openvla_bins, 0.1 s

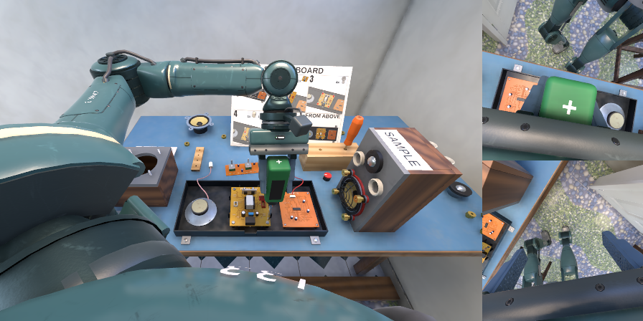R 389 81 225, 0 71 70, 77 45 -45, 110. L 73 55 419, 1 97 24, -100 2 -2, 42. Base. Head 40 45. Camera 523, 0 -71 -70

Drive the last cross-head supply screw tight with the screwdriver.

128 128 128 128 128 128 255 133 118 127 127 119 119 74 128 128 128 128 128
